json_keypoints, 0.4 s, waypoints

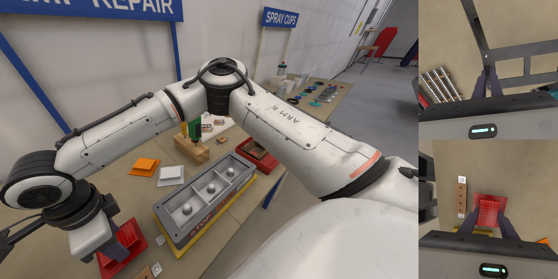R 370 69 58, 1 1 -100, 99 15 1, 55. L 396 548 205, 0 0 -100, -5 -100 0, 11. Base. Camera 142 -49 475, 65 -45 -61, -57 -82 0
{"right": {"points": [368.9, 68.0, 178.2, 333.1, 63.3, 57.7, 407.2, 74.5, 58.6]}, "left": {"points": [395.9, 548.2, 324.8, 394.8, 532.3, 204.9, 396.2, 563.4, 204.8]}, "base": [0.0, 0.0, 0.000]}

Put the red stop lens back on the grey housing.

{"right": {"points": [361.0, 8.5, 240.5, 331.6, 4.2, 119.2, 399.7, 14.5, 121.9]}, "left": {"points": [395.4, 548.5, 325.0, 394.6, 537.5, 205.1, 395.5, 557.4, 205.0]}, "base": [0.2, -0.1, 0.000]}
